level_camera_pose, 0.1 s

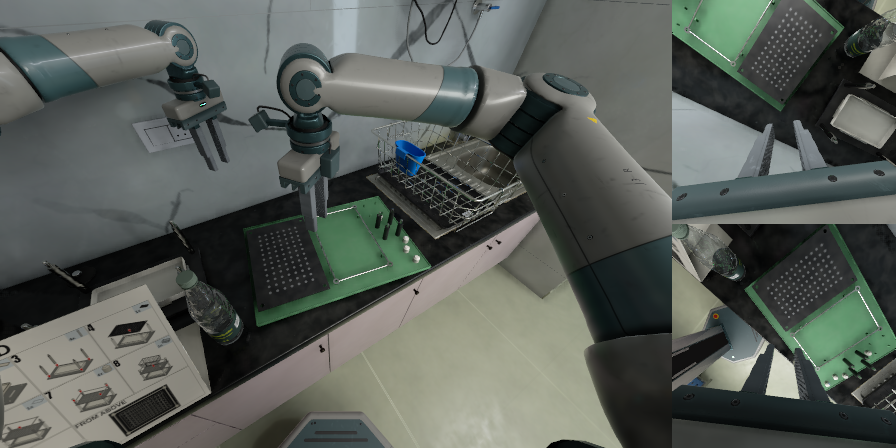R -40 358 361, 0 100 0, 42 0 91, 34. L -317 357 577, 1 100 0, -42 0 -91, 34. Base. Head 0 46. Camera 1527, 0 72 69, 100 0 0
R490589340500600500542500591034 L421589394501600500458500409034 B500500500 E500500

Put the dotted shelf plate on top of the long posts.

R491590341500600500542500591034 L422589395501600500458500409034 B500501500 E499500
